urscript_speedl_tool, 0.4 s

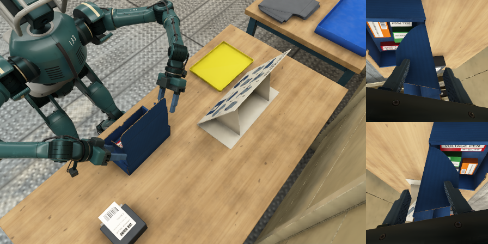R -207 894 418, 61 73 31, -72 34 61, 60. L -41 892 617, -21 72 -66, 72 -34 -60, 60. Base. Camera 1873, 2 85 52, 100 -3 0

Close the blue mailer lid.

speedl(in_tool([-0.043, 0.041, 0.049, 0.00, -0.57, 0.02]), a=5) # right
rq_move(142) # right
speedl(in_tool([-0.041, -0.040, 0.049, 0.01, -0.59, 0.00]), a=5) # left
rq_move(144) # left
set_base([0.000, 0.000, 0.000])
